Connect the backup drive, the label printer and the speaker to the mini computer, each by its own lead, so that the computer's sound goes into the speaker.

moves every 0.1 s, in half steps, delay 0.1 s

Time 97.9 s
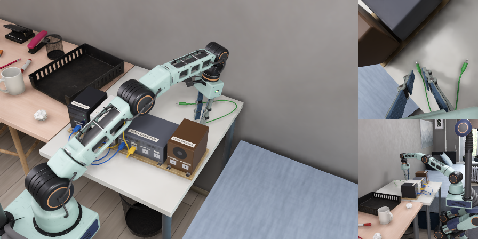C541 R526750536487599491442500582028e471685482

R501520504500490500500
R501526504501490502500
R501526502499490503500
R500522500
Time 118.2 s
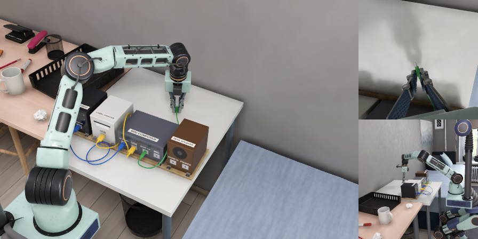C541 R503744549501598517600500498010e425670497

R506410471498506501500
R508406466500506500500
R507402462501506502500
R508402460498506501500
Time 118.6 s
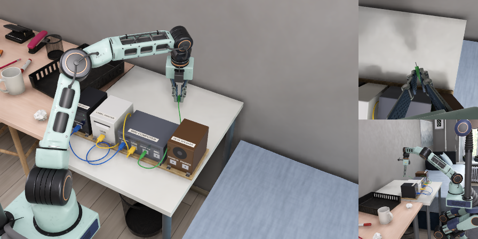C541 R504724542501599517600500493010e426663491

R509402462498508501500
R509402462500508500500
R509404462500506500500
R508408460501506502500
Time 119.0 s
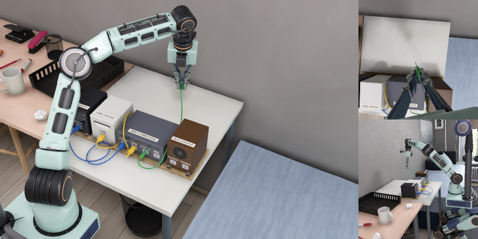C541 R506703533503599516599499488010e429658485

R510418451499506503500e528500489
R507430443500506500500e516514510
R499448435500506500500e497504505
R491464423498506501500e480478483
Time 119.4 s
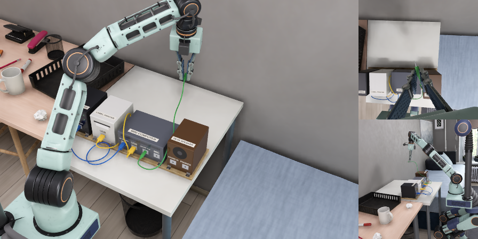C541 R508688523503599516599499483010e432658484

R483480411498508501500e460462466
R477492405498508501500e445452450
R469498401498506501500e442454447
R467500399498506501500
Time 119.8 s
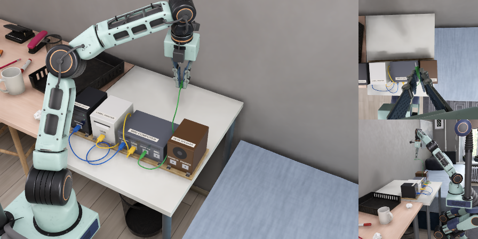C541 R503685500504599516597500477010e421648474

R463500402497506499500e442466443
R461500403496506499500e444466436
R463508409496508501500e450478453
R467522422498508501500e457494482
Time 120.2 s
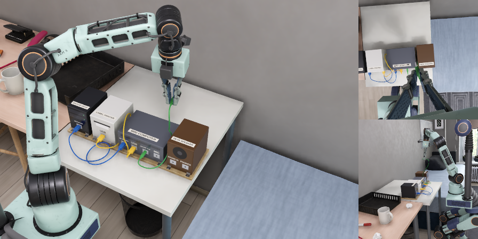C541 R496686480505599516596500472010e409642462

R473542439498506501500e459504504
R477558455498506501500e466510517
R485576473496508501500e474512525
R491592486496508501500e481514525
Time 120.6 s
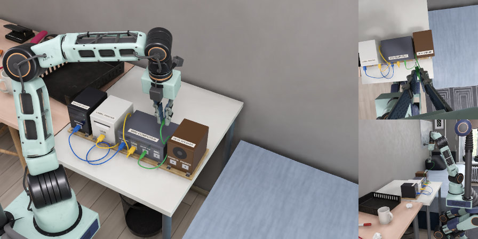C541 R491698469505599515595500468010e402643464

R496602493497508499500e486512523
R498604494499508498500e491512519
R496604495499506498500e497510518
R499604496498506501500e504506513
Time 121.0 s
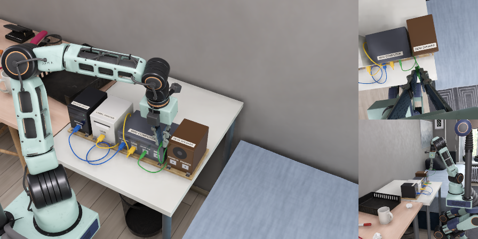C541 R491720468506599514593500463010e400645468

R499600498498508501500e512504511
R502590499e515502508
R503572501499504498500e514502506
R503556503499504498500e514500506
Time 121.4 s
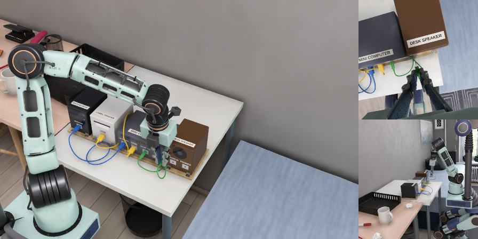C541 R491740468506599513591500459010e404646469

R504538505e512500505
R504524505
R503510503
hold
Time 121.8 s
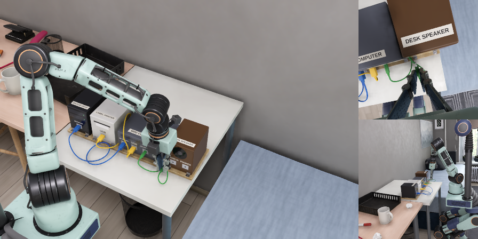C541 R492746469506599513591500458010e406646470

hold
R500500500
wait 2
R503500501
R507500502500502500500
R509502503
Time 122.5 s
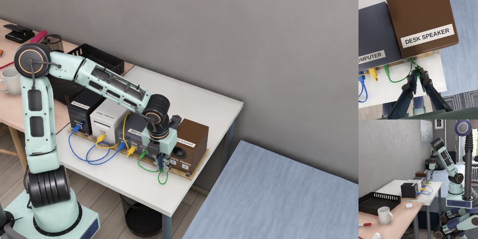C541 R492746469506599513591500458010e407646470

R509502503
R509500503502500499500
R509500501
R509502501
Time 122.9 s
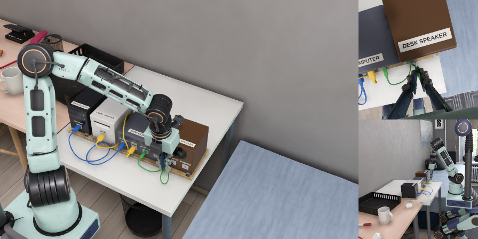C541 R494746470507599513590500457010e409645470

R509502503
R508502504
R505504503
R503506503
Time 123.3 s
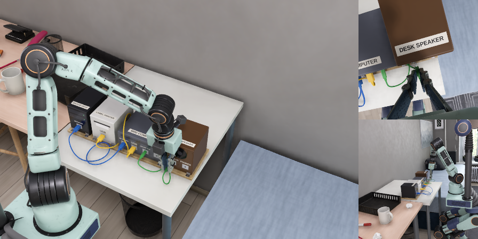C541 R496747471507599513590500457010e410646470

R503506503
R503504503
R503504503
R502506506
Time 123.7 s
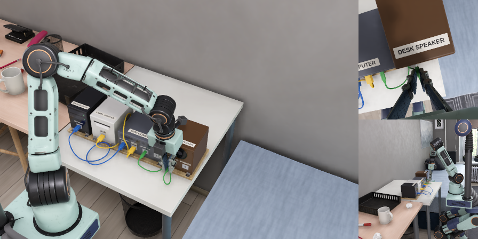C541 R496748471507599514590500457010e411646470

R504506505
R500500500
hold
hold
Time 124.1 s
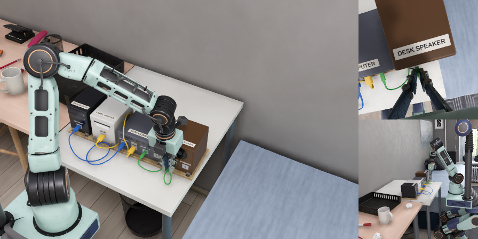C541 R497748472507599514590500457010e411646470

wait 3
R503500503
R504500507
R506500513
R510500518500500500500
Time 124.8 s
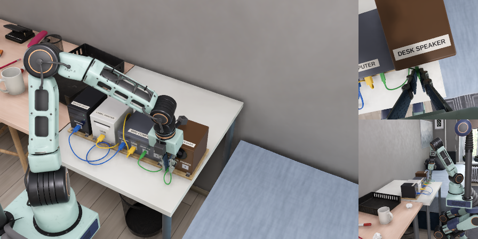C541 R497748472506599513590500457010e412646471

R510502518
R507502517
R510502518
R510502518
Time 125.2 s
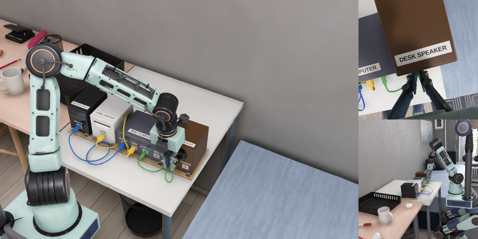C541 R498748474506599512590500457010e413647472

hold
R506502513
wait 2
R501502504
R499502496
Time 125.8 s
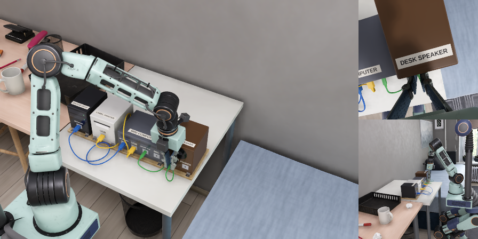C541 R498748475506599512590500457010e413647472

hold
R497502497
hold
hold
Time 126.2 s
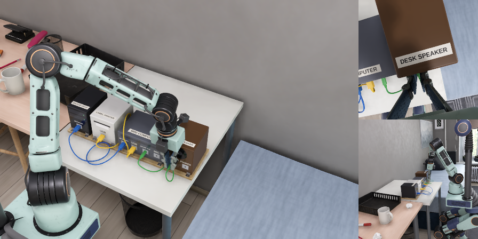C541 R498748474507599514590500457010e412646471

R500500500500500500500
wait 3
R499500498500500500518
hold
hold
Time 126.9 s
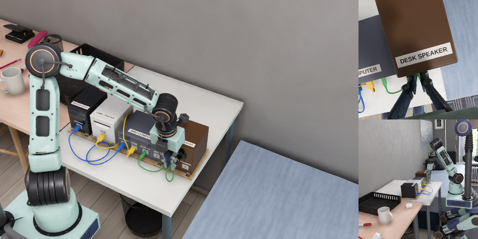C541 R498748474507599514590500457019e412646471

hold
hold
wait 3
R496490495498500501500
R494476487
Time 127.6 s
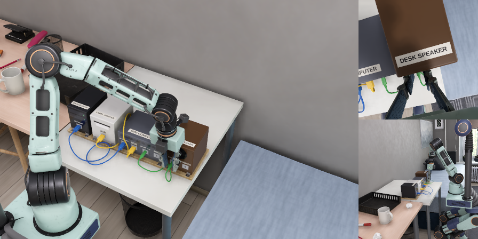C541 R498748474507599514590500457029e412646471

R490462482
R490450480e479494486
R489434478e476496489
R488424474e474496491
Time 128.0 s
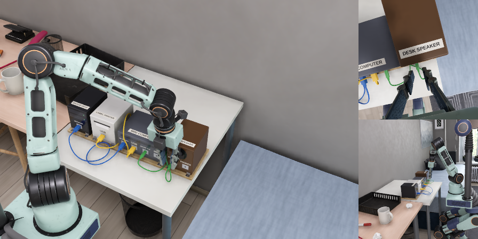C541 R496739470507599513590500457029e407645468

R488424474e477498493
R490432480e484500495
R491440484e490500495
R494456487e495498497
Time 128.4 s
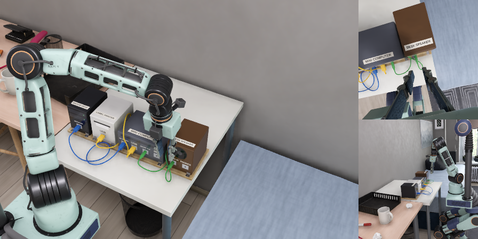C541 R494724466507599513590499457029e403644466

R498476492e499500498
hold
hold
R498500501
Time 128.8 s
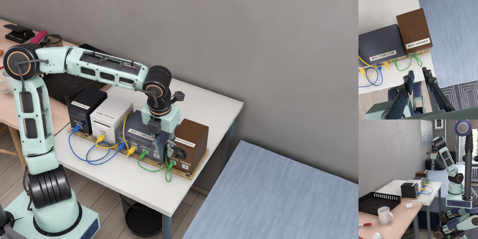C541 R493718464507599513590500457029e402644466

hold
R500500500
hold
hold
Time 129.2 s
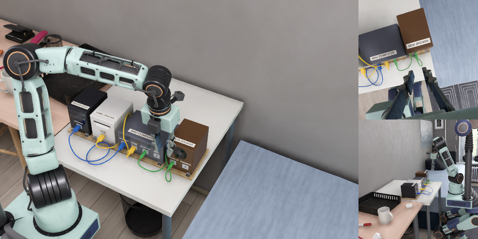C541 R493718464506599513590500457029e401644466

hold
hold
hold
hold
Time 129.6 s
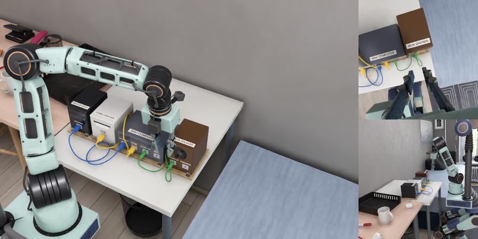C541 R493718464506599513590500457029e402644466

hold
hold
hold
hold
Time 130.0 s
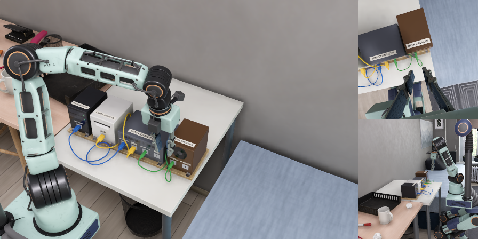C541 R493718464506599513590500457029e402644466

done
